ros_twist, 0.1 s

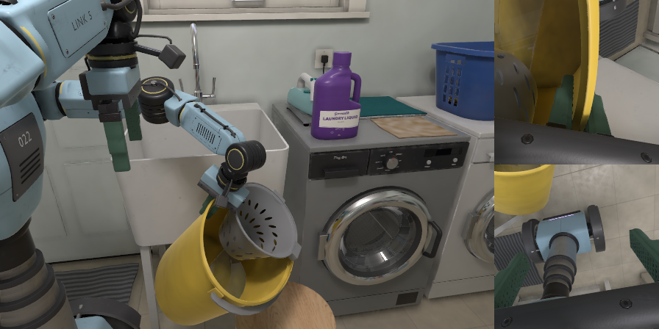R 336 -162 1076, 0 0 -100, 0 -100 0, 110. L 448 66 795, -45 30 -84, -73 42 54, 9. Camera 447 -649 1264, 13 89 -43, 99 -15 -1

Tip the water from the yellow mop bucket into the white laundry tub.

right_twist: {linear: {x: 0.000, y: 0.000, z: 0.000}, angular: {x: 0.00, y: 0.00, z: 0.00}}
right_gripper: {position: 0.110}
left_twist: {linear: {x: -0.132, y: -0.090, z: 0.076}, angular: {x: 0.01, y: 0.04, z: 0.43}}
left_gripper: {position: 0.000}
